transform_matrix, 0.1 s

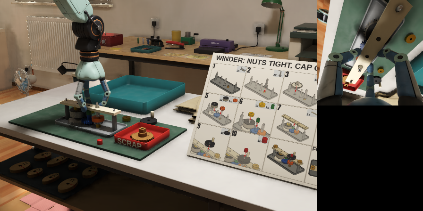R 499 -3 80, -2 2 -100, 100 -1 -2, 40, tips 0 -32 147, 22 13 146, -23 14 145. Base. Camera -369 -826 460, 80 52 -31, 54 -84 -1
matrix: 0.009 1.000 -0.021 0.499 1.000 -0.008 0.019 -0.003 0.019 -0.022 -1.000 0.080; gripper: 0.040; thumb: 0.000 -0.032 0.147; index: 0.022 0.013 0.146; middle: -0.023 0.014 0.145
base: 0.000 0.000 0.000

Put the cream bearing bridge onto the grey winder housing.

matrix: 0.009 1.000 -0.021 0.499 1.000 -0.008 0.019 -0.003 0.019 -0.021 -1.000 0.078; gripper: 0.025; thumb: 0.000 -0.030 0.147; index: 0.022 0.012 0.146; middle: -0.023 0.013 0.145
